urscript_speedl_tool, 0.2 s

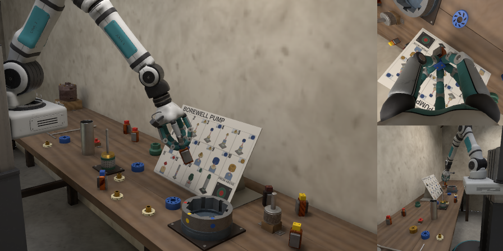R -15 433 1255, 40 92 -5, -19 14 97, 16, tips 0 -16 146, 17 -5 146, 9 13 146, -9 13 146, -16 -5 146. Base. Camera 638, 1 28 96, 100 -2 0

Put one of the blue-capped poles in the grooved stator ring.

speedl(in_tool([-0.042, -0.259, 0.097, -0.12, 0.66, 0.11]), a=5)
rq_move(253)
set_thumb([0.000, 0.000, 0.000])
set_index([0.000, 0.000, 0.000])
set_middle([0.000, 0.000, 0.000])
set_ring([0.000, 0.000, 0.000])
set_little([0.000, 0.000, 0.000])
set_base([0.000, 0.000, 0.00])
